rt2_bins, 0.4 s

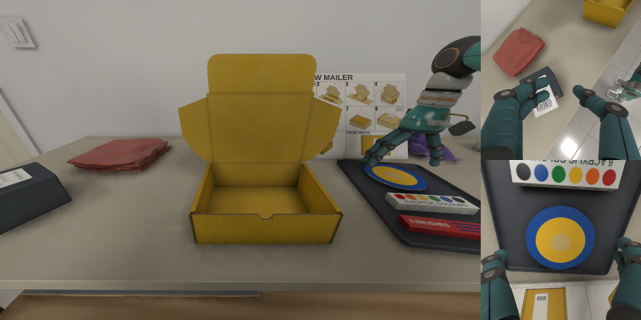R 569 -424 853, 0 2 -100, 0 100 2, 126, tips 0 -88 137, 12 88 138, -12 87 138. L 361 435 999, 50 -41 -77, -80 -55 -23, 36, tips 0 27 146, 12 -26 146, -12 -25 146. Base. Head 0 28. Camera 199 0 1059, 88 0 -47, 0 -100 0

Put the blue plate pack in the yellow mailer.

0 132 128 103 128 128 128 0 128 128 128 128 128 128 128 128 128 128 128 128 128 128 128 182 128 128 128 128 128 128 128 128 128 128 128 128 128 128
